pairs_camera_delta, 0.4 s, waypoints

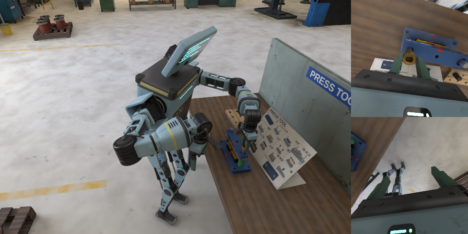R 107 193 1032, 1 80 60, -46 54 -71, 110. L 395 162 1271, 1 80 60, -16 -59 79, 35. Base. Camera 1087, 0 -80 -60

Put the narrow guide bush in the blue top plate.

R: position x=+0 y=+0 z=+0 | L: position x=+0 y=+7 z=+5 grip=-10 | base forward=+0 left=+0 turn_left=+0.0
